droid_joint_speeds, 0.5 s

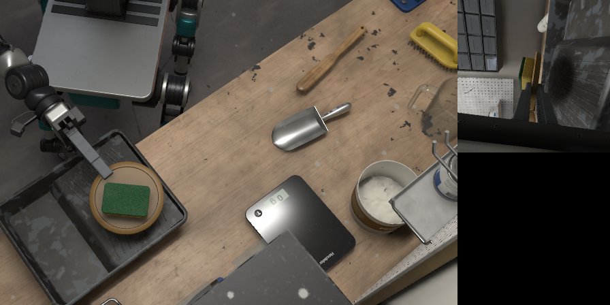R joints 66 109 74 111 29 0 -48, 618 153 120, 65 75 -13, -14 -5 -99, 12. Torso joints 285. Camera 1081 388 1367, -40 2 -92, -11 99 7

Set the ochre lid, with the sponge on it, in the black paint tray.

[-0.02, 0.02, 0.03, -0.04, -0.01, -0.03, 0.01, 1.00, 0.000]
